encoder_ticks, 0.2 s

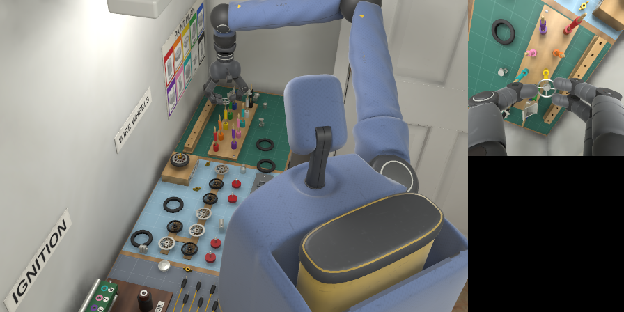R joints 120 28 -124 91 -71 26 79, 848 -204 129, 0 0 -100, 34 94 0, 23, tips 0 -25 158, 15 21 160, -15 21 160. Torso joints 560. Base. Camera -551 519 1249, 66 -36 -66, -47 -88 1
3415,2371,637,3083,1236,2340,2942,23,0,-25,158,15,21,160,-15,21,160,560,0,0,2048

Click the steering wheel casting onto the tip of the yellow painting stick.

3411,2364,633,3071,1229,2348,2934,22,0,-24,158,15,20,160,-15,20,159,559,0,0,2048
